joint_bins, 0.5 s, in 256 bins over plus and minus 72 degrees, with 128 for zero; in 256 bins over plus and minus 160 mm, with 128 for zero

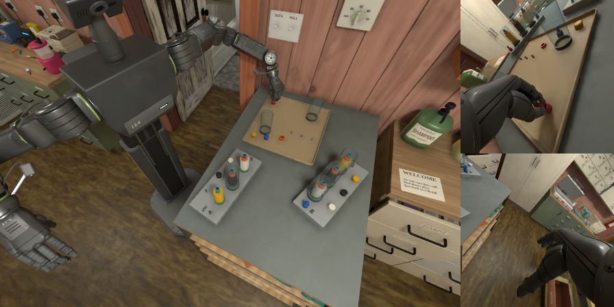R joints 109 113 -81 140 -92 80 -152, 323 -382 1174, 0 0 -100, 100 0 0, 81, tips 13 -10 103, 18 89 104, 3 90 105, -11 90 102, -24 88 86. L joints 107 117 -131 82 126 -46 -76, 255 607 898, 0 0 -100, -94 34 0, 4, tips 13 -32 104, 21 -47 106, 5 -49 105, -8 -34 53, -18 -33 48. Torso joints 799. Base. Camera 697 -198 1651, -41 41 -81, 75 67 -4

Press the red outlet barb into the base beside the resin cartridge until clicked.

128 128 128 128 128 128 128 255 128 128 128 128 128 128 128 128 128 128 128 128 128 128 128 108 135 168 143 119 111 149 0 128 127 127 128 129 127 128 129 127 127 128 126 128 128 125 128 128 128 128
